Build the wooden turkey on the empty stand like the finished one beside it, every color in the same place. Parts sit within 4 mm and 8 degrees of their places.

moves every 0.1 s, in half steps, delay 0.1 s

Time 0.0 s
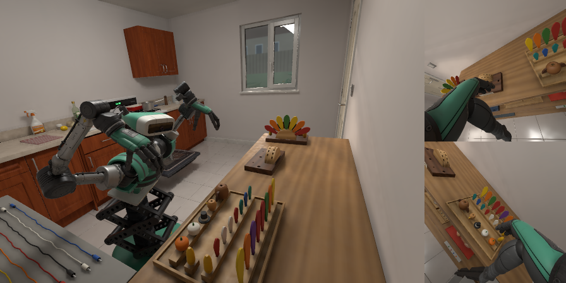C519 R444568392500600501599500484096t515488623i521606624m504606625r487607622l472604602e360578401 L487565493500600500401500516096t515512623i521394624m504394625r487393622l472396602e456555573

hold
R498496500 L498496500
R496486500e502494496 L496486500e507498495
R494474501500500498500e501486492 L494474501500500498500e511494493
R494466501e497474490 L494464501e507482493
R496460502e495462493 L494460501e501474494
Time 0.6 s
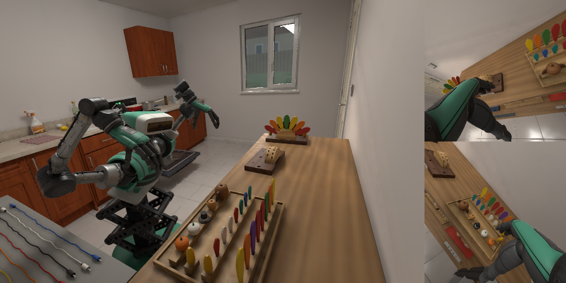C519 R443565392501600501599499484096t515488623i521606624m504606625r487607622l472604602e361577401 L487562493500600499401500516096t515512623i521394624m504394625r487393622l472396602e457554572

R498450502e494450497 L496450502e497466492
R498446500e494442501 L498444502e497466490
R500448500e492444501 L500448500e495464491
R500452500500500498500e490446501 L500454498e493462495
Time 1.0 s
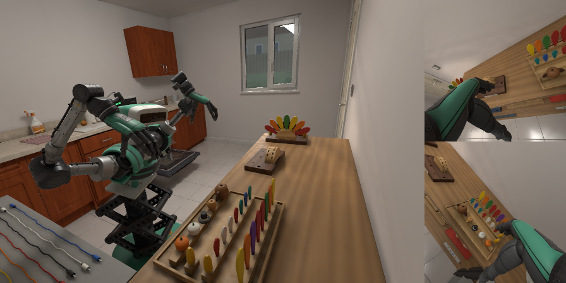C519 R442555393501600501599499484096t515488623i521606624m504606625r487607622l472604602e359566400 L486551493501600500401501516096t515512623i521394624m504394625r487393622l472396602e456547570

R500456500e490450499 L500456500500500498500e492462499
R500456500e490450501 L500458500e492464499
R500460502e492450501 L500460500e494466497
R500462502e492452499 L500462500e494466497
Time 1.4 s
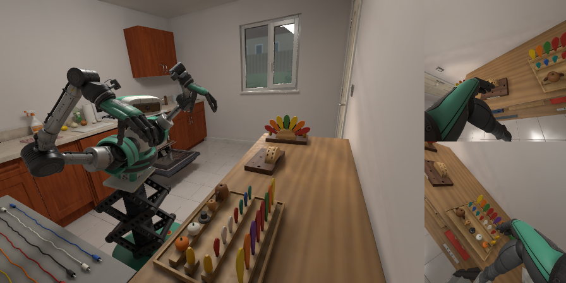C519 R442545393502600501599498484096t515488623i521606624m504606625r487607622l472604602e357555400 L486541493501600499401501516096t515512623i521394624m504394625r487393622l472396602e454539569

R502458500e492450501 L500460500e492462497
R500458500e492450501 L500460500e492464497
R500458500e492448503 L500458500e491464495
R502460500e492450501 L502458502e491464495
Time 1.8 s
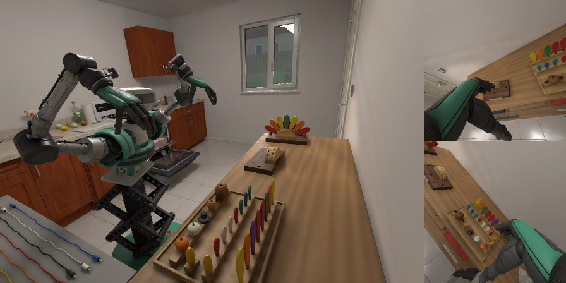C519 R442536393502600501599498484096t515488623i521606624m504606625r487607622l472604602e356544401 L486533493501600500401501516096t515512623i521394624m504394625r487393622l472396602e453532568

R502458500e494448503 L502458502e491464495
R500458500500500500500e494452503 L502462500e491466495
R500462500e496454502 L500464500500500502500e493468495
R502464500e494456501 L500464500e493468495
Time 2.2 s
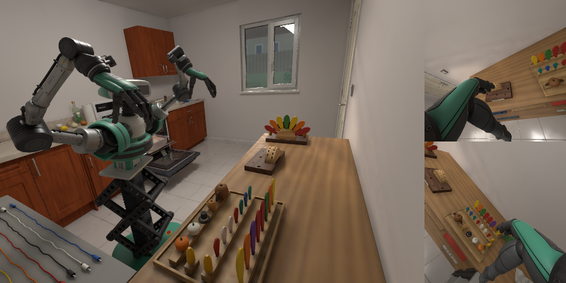C519 R442527393502600501599499483096t515488623i521606624m504606625r487607622l472604602e354533401 L486524493501600500401501516096t515512623i521394624m504394625r487393622l472396602e451524567

R502462500500500500500e494454501 L500462500e493466495
R500460502e496452500 L502460500e494466497
R500458502e496450502 L502460500e493466495
R502458500e496450502 L502460500e493468493
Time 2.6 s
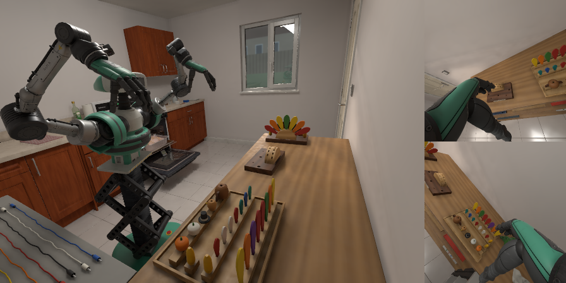C519 R443519393501600501599499484096t515488623i521606624m504606625r487607622l472604602e353523402 L486516493500600500401500516096t515512623i521394624m504394625r487393622l472396602e449517566

R502462500e496454502 L502462500e495470493
R502462500500500500500e498456500 L502462500e495470493
R502462500e500454500 L502462500e497470492
R502464500e498456498 L502464500e499472494
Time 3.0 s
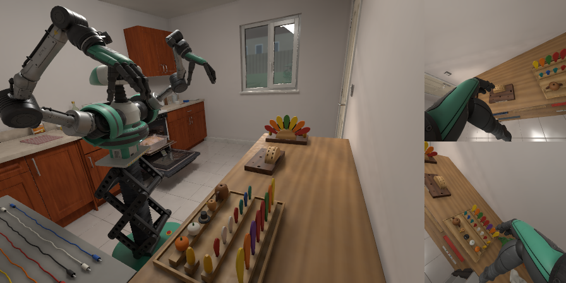C519 R443511393501600501599499483096t515488623i521606624m504606625r487607622l472604602e352514402 L487508493500600500401500516096t515512623i521394624m504394625r487393622l472396602e448510564

R502472500e498464496 L502472500e502478496
R502482500e500476496 L500482500e503490494
R502492500500500502500e504490498 L502494500500500502500e503502492
Le501506492
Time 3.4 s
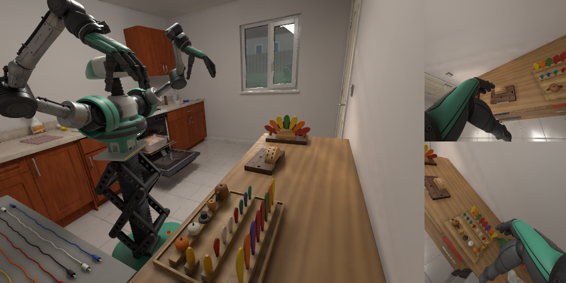C519 R443505392501600501599499483096t515488623i521606624m504606625r487607622l472604602e351506402 L487502493501600500401501516096t515512623i521394624m504394625r487393622l472396602e448506563

R502498500
hold
hold
hold
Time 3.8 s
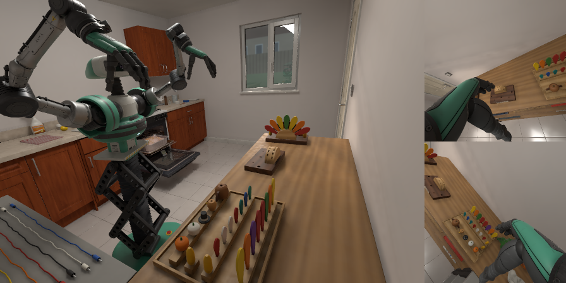C519 R444505392500600501599500483096t515488623i521606624m504606625r487607622l472604602e352506401 L488502492499600500401499516096t515512623i521394624m504394625r487393622l472396602e448507562

B502501500
B506503499
B512506498
L506500503 B517509498
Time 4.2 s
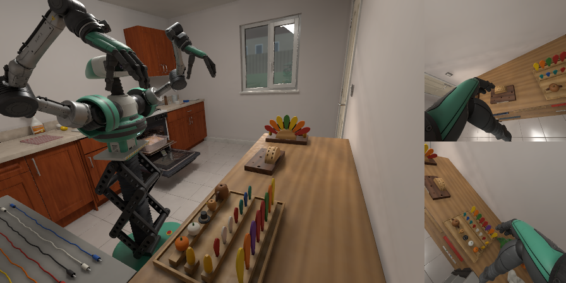C519 R444505392500600501599500483096t515488623i521606624m504606625r487607622l472604602e353506402 L488502492500600500401500516096t515512623i521394624m504394625r487393622l472396602e449507562

B523511497
B528514497
B532516496
B535518495
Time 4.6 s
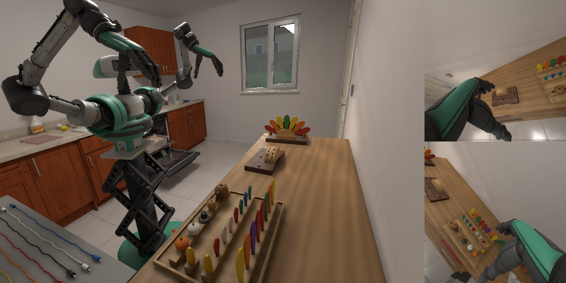C519 R453505395500600501598500483096t515488623i521606624m504606625r487607622l472604602e362506405 L497502495500600500401500517096t515512623i521394624m504394625r487393622l472396602e459507564

B538519495
B541520495
B542521495
B543521494
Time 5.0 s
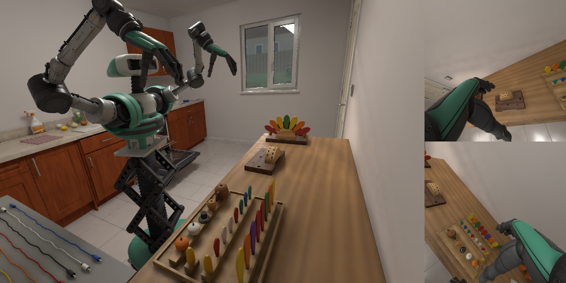C519 R468505399500600501598500481096t515488623i521606624m504606625r487607622l472604602e377506410 L514502498500600500402500519096t515512623i521394624m504394625r487393622l472396602e477507568

B543521494
B542520495
B540520495
B537519495
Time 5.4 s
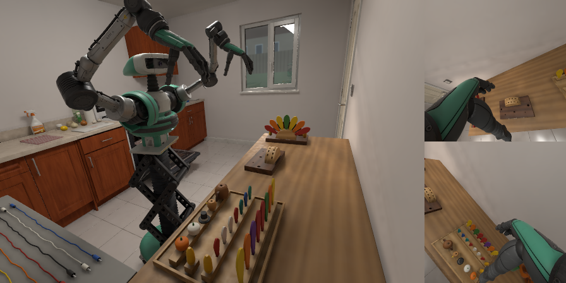C519 R486505403500600501598500480096t515488623i521606624m504606625r487607622l472604602e395506416 L534502502499600500402499520096t515512623i521394624m504394625r487393622l472396602e497507572

B534517495
B531515496
B526513497
B521511498
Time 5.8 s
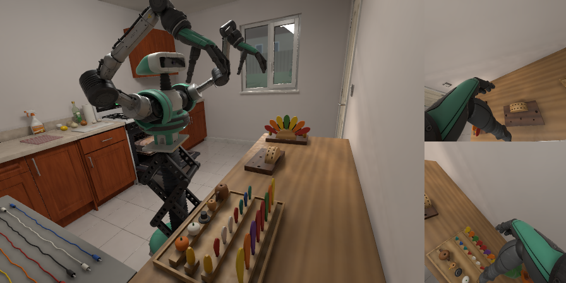C519 R500505406500600501598500478096t515488623i521606624m504606625r487607622l472604602e409506420 L549502504499600500402499522096t515512623i521394624m504394625r487393622l472396602e513507575

B516508498
B511505498
hold
hold
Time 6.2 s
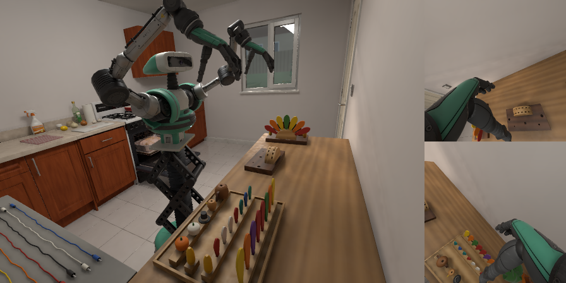C519 R507505408500600501597500478096t515488623i521606624m504606625r487607622l472604602e416506422 L557502505499600500402499522096t515512623i521394624m504394625r487393622l472396602e521507577

hold
hold
hold
hold
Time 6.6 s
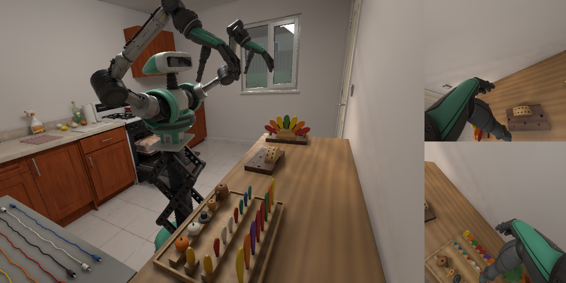C519 R506505407500600501597500477096t515488623i521606624m504606625r487607622l472604602e416506422 L556502505500600500403500522096t515512623i521394624m504394625r487393622l472396602e521507577

hold
hold
hold
hold
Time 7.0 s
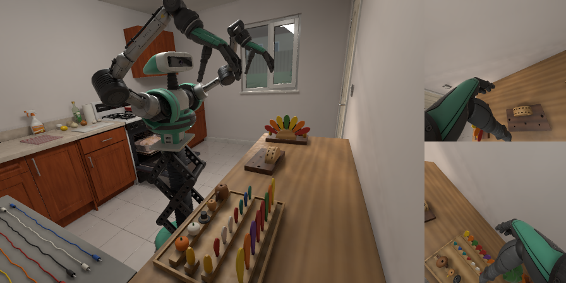C519 R507505408500600501597500478096t515488623i521606624m504606625r487607622l472604602e416506422 L557502505499600500402500522096t515512623i521394624m504394625r487393622l472396602e521507577

R498500500
R498500496498502500500
R493502493496504500500e490498503
R486504488494504501500e485496506
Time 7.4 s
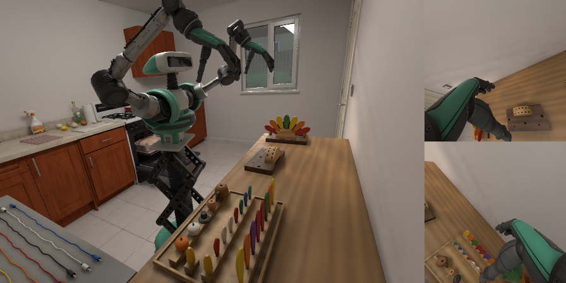C519 R507505407500600500597500477096t515488623i521606624m504606625r487607622l472604602e416506422 L556502505500600500402500522096t515512623i521394624m504394625r487393622l472396602e521507577

R480504482492506501500e481498506
R475508477490508503500e477500509
R471510473490510503500e471500510
R464514468488512503500e465502512
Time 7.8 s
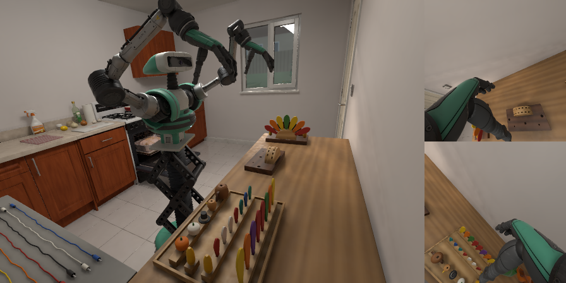C519 R503506404499600495596500473096t515488623i521606624m504606625r487607622l472604602e412506424 L556502505500600500402500522096t515512623i521394624m504394625r487393622l472396602e521507577

R457518463488512503500e459506513
R451524460490512503500e457510513
R444528456490514503500e454514516
R440536455492516503500e452520516
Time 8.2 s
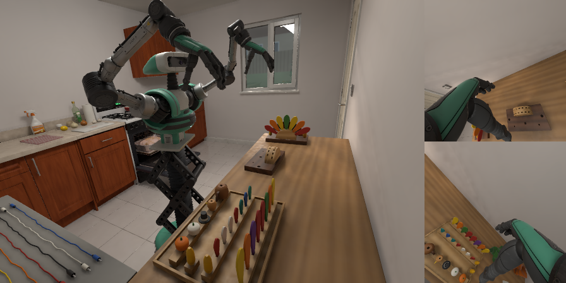C519 R494510396496599488594499465096t515488623i521606624m504606625r487607622l472604602e404507426 L556502505499600500402500522096t515512623i521394624m504394625r487393622l472396602e521507577

R438544455494516503500e452528516
R436552457496514502500e452534516
R437562463498512502500e452542516
R442568467502510502500e456546515
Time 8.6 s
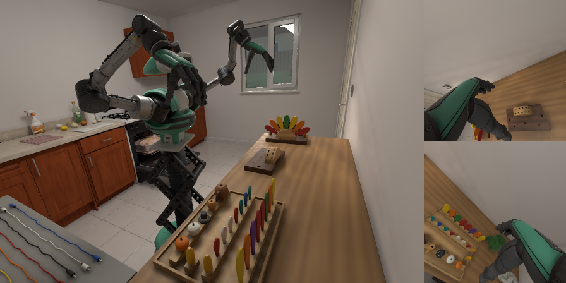C519 R481519386493598484589499455096t515488623i521606624m504606625r487607622l472604602e393513429 L556502505499600500402500522096t515512623i521394624m504394625r487393622l472396602e521507577

R446576472504510502500e461552513
R455582481506508499500e465558512
R464582488508504497500e467560514
R475584495510502497500e477560511
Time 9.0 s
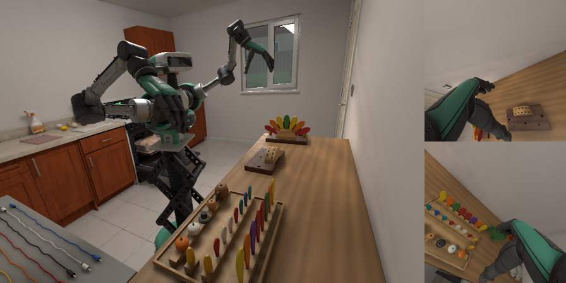C519 R470535381492599486586500449096t515488623i521606624m504606625r487607622l472604602e384524433 L556502505500600500402500522096t515512623i521394624m504394625r487393622l472396602e521507577

R484582504510500497500e485562508
R493578511510498497500e487558510
R502570514509496495500e491552509
R508562515507496495500e498552504
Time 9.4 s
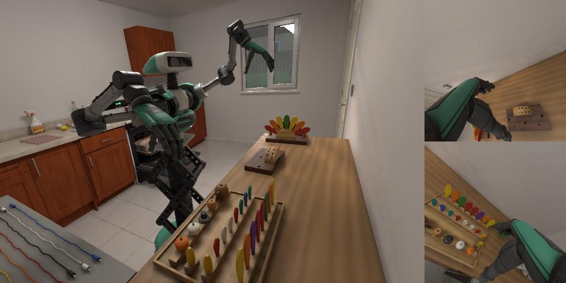C519 R466552381495600493586501449096t515488623i521606624m504606625r487607622l472604602e380537435 L556502505500600500402500522096t515512623i521394624m504394625r487393622l472396602e521507577

R510552517507496495500e498546504
R512544517507496495500e501538506
R512534517506496497500e500528504
R509520511504496498500e502520502
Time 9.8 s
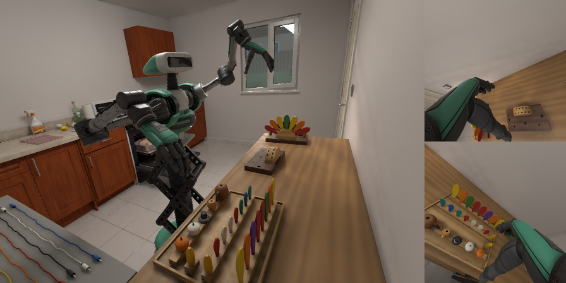C519 R468564385499600499588500452096t515488623i521606624m504606625r487607622l472604602e380547436 L556502505499600500402500522096t515512623i521394624m504394625r487393622l472396602e521507576

R505512507e500510502
Re498504502
hold
hold
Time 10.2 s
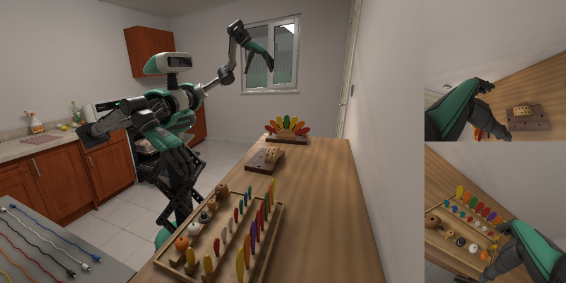C519 R470567386500600500588500453096t515488623i521606624m504606625r487607622l472604602e380549437 L556502505500600500402500522096t515512623i521394624m504394625r487393622l472396602e521507577

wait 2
Rr500499500
Ri501500500m501500500r500482501l500495503
Ri502500500r501452490l503467506
Ri502500500m502500500r502438461l507440489
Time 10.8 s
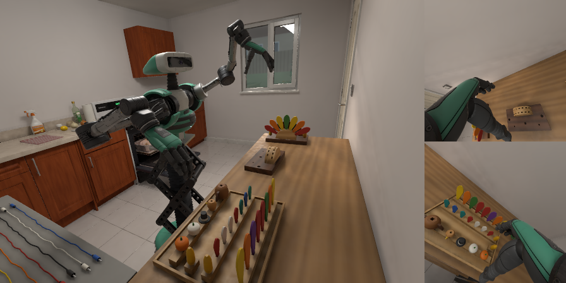C519 R470567386500600500588500453096t515488623i521606624m504606625r487602622l472603603e380549437 L556502505500600500402500522096t515512623i521394624m504394625r487393622l472396602e521507577

Rr502457449l507443460
Rr501483462l502471455
Rr501498481l500496471
Rl500501489
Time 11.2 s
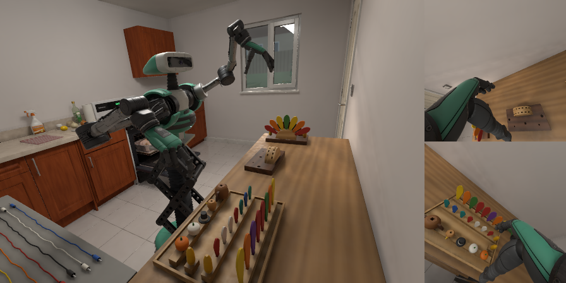C519 R470567386500600500588500453096t515488623i523606624m506606625r489541574l478537571e380549437 L556502505500600500402500522096t515512623i521394624m504394625r487393622l472396602e521507577

R502502500t500502501i500495501m500498500r500500495l501500495
R504518498t500507501i500489501m500492500
R509538495t500511501i501486501m500488500r500500499l501500499
R515564492t500513501i501488500m500488500e498512504
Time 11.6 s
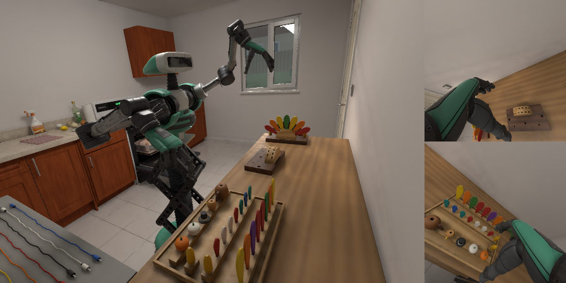C519 R470569386500600500588500453096t515491624i523600625m506603625r490540566l479539560e380549437 L556502505500600500402500522096t515512623i521394624m504394625r487393622l472396602e521507577

R521586489t500511500i500496500m500489500
R525600489t500505500i500497500m500495500
R525606487m500499500
R523602487t500507500i500495500m500497500r500500499l500500499e511508491
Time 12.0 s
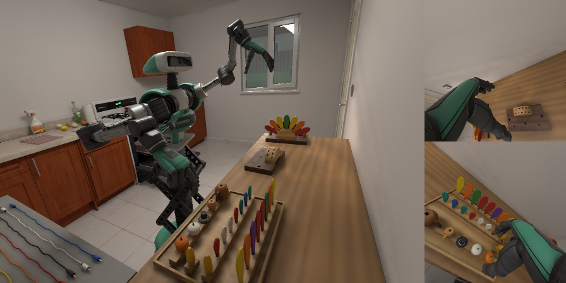C519 R474586384499600500588501453070t515504624i524589626m506589625r490540566l479539560e380550437 L556502505500600500402500522096t515512623i521394624m504394625r487393622l472396602e521506577

R523596489t500502500i500501500m500499500r500500499l500501500e515512488
R517578492t500507500i500498500m500496500l500500499
R507556495t500498500i500501500m501500500r500500501l500500501
R502528500
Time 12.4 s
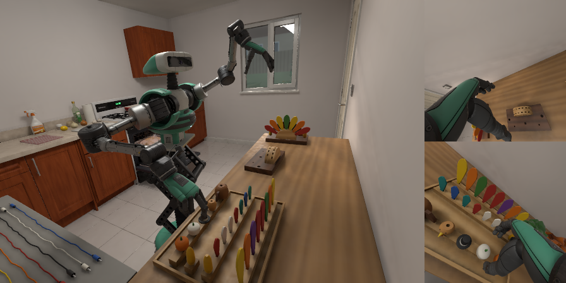C519 R478605382499600500588501453065t515508624i524587626m506588625r490540566l479539559e383552434 L556502505500600500402500522096t515512623i521394624m504394625r487393622l472396602e521507577

Rm500501500
hold
R500500500
R500502500t500502500i500499500m500498500
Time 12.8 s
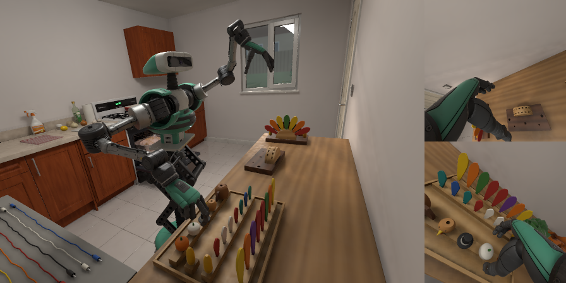C519 R479609382500600500588500453066t515506624i524587626m506588625r490540567l479539560e384552434 L556502505500600500402500522096t515512623i521394624m504394625r487393622l472396602e521507577

R498514498t500505500i500496500m500495500
R496526497498498498500
R498534496t500505500i500496500m500495500
R498536498t500504500i500496500m500495500
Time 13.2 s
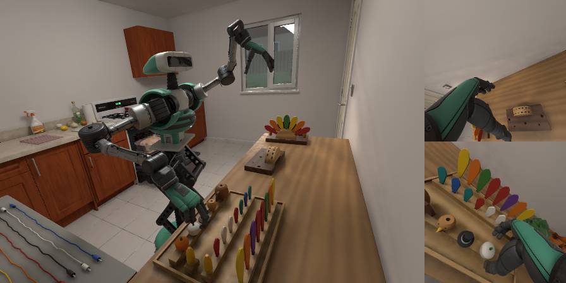C519 R478613381500600499589499454058t515510624i524584626m506583625r490540567l479539560e384552434 L556502505500600500402500522096t515512623i521394624m504394625r487393622l472396602e521507577

R500530500t500504500i500495500m500495500e506508497
R500520500t500504500i500495500m500495500
R500508500t500504500i500495500m500495500
R500502500t500504500i500495500m500495500
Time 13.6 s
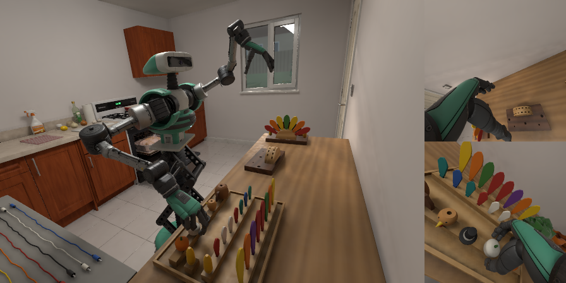C519 R478619381500600499589499454047t515515624i524578626m506577625r490540567l479539560e384553433 L556502505500600500402500522096t515512623i521394624m504394625r487393622l472396602e521507577

Rt500504500i500494500m500495500
Rt500504500i500494500m500495500
Rt500504500i500494500m500495500
Rt499500500i500494500m500495500
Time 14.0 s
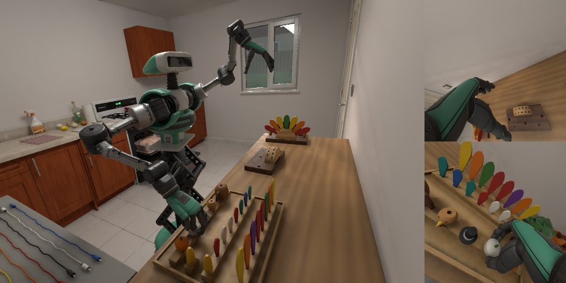C519 R478619381500600499589499454037t515519625i524571626m506571626r490540567l479539560e384553433 L556502505500600500402500522096t515512623i521394624m504394625r487393622l472396602e521507577

Rt500505499i500497499m500498499r500500499l500500499
Rt501513497i499495498m500496498r500500497l500500497
Rt502520496i499493498m500494497l501500497
Rm500493497r500500497
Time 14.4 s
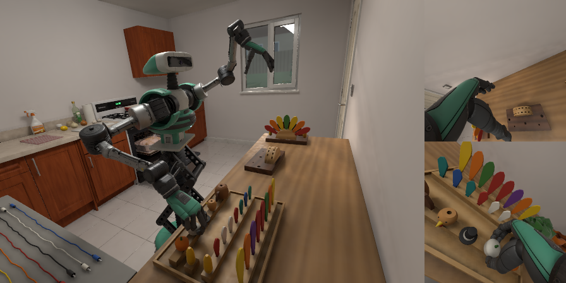C519 R478619381500600499589499454035t515520624i524570625m506570625r490540565l478539558e384553433 L556502505500600500402500522096t515512623i521394624m504394625r487393622l472396602e521507577

Ri499491498m500491497r500500497l501501497
Ri499490498r500500497
Rr500500497
R500498500r500500497l500500498
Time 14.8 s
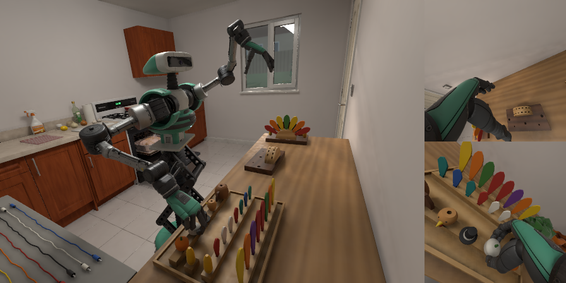C519 R478619381500600499589499454034t516521624i524570625m507570625r490540561l479540555e384553433 L556502505500600500402500522096t515512623i521394624m504394625r487393622l472396602e521507577

R500484500
R500466502r500501497l500500498
R506450513
R516442528e495498505
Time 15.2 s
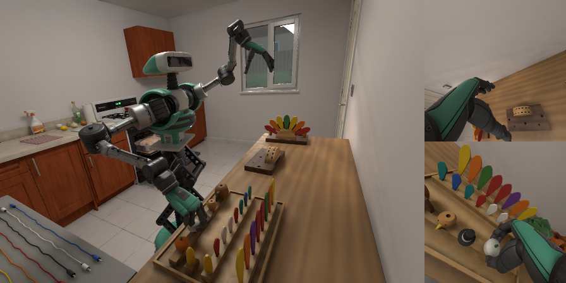C519 R478614381500600499589499454034t516521624i524570625m507570625r490540558l479540553e384552433 L556502505500600500402500522096t515512623i521394624m504394625r487393622l472396602e521507577

R526438549500502500500m499492498r500501499l500501499e497502504
R538438566e502494498
R546448581e509492491
R551462590500502502500r499501499l500501499e516494484
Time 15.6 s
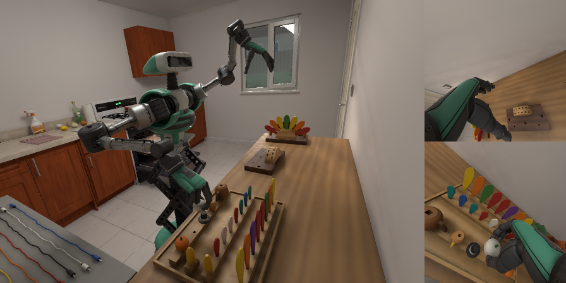C519 R485602392501600499588499453034t516521624i524570625m506570625r490541557l478541552e383551434 L556502505500600500402500522096t515512623i521394624m504394625r487393622l472396602e521507577

R554476594e527496477
R556486596e537490469
R556494596e544488464
R556498596502502500500e552486460
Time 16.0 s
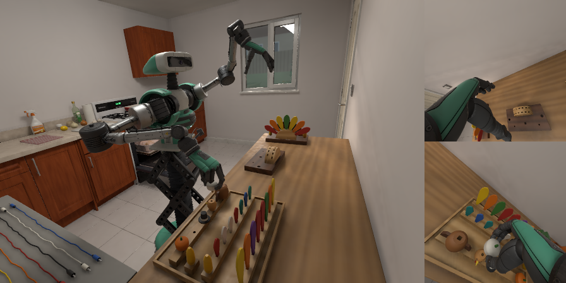C519 R496597412500600499588499452034t516521624i524570625m506570625r490542556l478542551e388550430 L556502505500600500402500522096t515512623i521394624m504394625r487393622l472396602e521507577

R558498596e567484456
R556500598e581478454
R556498596500502500500
R556502598
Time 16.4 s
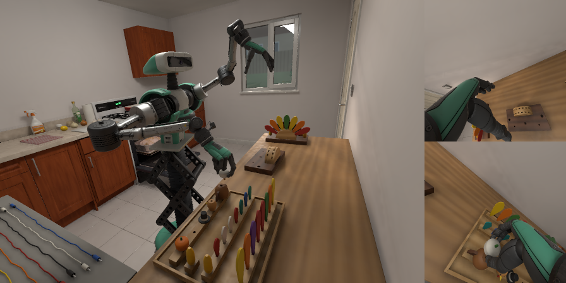C519 R508597433500600499588500452034t516521624i524570625m506570625r490542556l478542551e402546420 L556502505500600500402500522096t515512623i521394624m504394625r487393622l472396602e521506577

R558498596
R556498596500502498500
R556498598e640454491
R556498598502502500500e644452509
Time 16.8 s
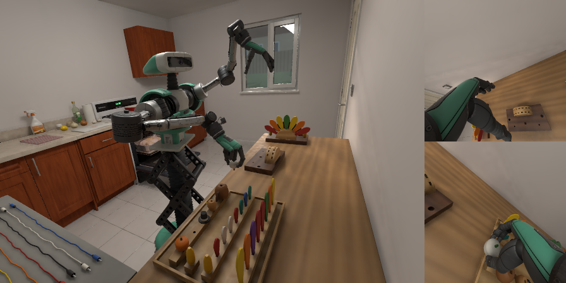C519 R520597453500600499587499450034t516521624i524570625m506570625r490542556l478542551e427538413 L556502505500600500402500522096t515512623i521394624m504394625r487393622l472396602e521507577

R558498596e642454527
R556500598
R556502598500502500500
R556504598
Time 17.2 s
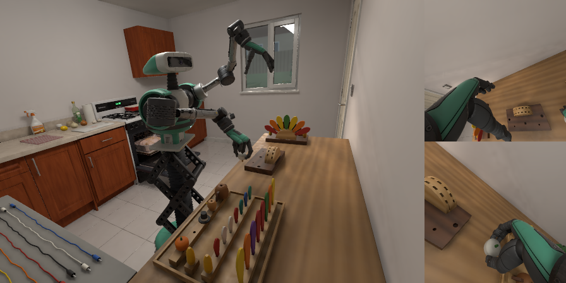C519 R532597474500600500586500450034t516521624i524570625m506570625r490542556l478542551e457529418 L556502505500600500402500522096t515512623i521394624m504394625r487393622l472396602e521507577

R556514596e611492569
R554522594
R549534587500502498500
R543544575
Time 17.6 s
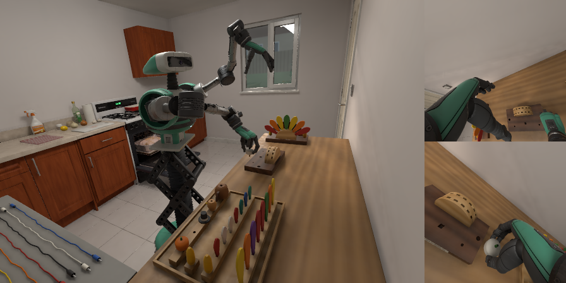C519 R543601494500600500586500449034t516521624i524570625m506570625r490542556l478542551e481527432 L556502505500600500402500522096t515512623i521394624m504394625r487393622l472396602e521506577

R531546553
R518540530e528518535
R507524511
hold
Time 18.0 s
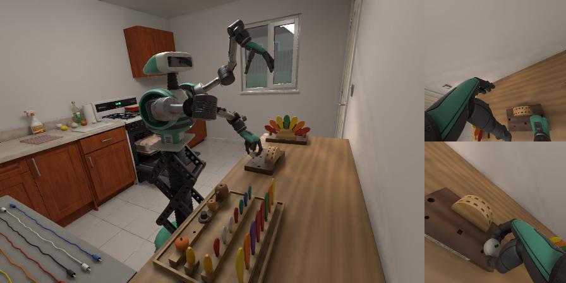C519 R549610504500600500585500448034t516521624i524570625m506570625r490542556l478542551e492532444 L557502505499600500402500522096t515512623i521394624m504394625r487393622l472396602e521507577

hold
hold
hold
R500504500
R498508500502500502500
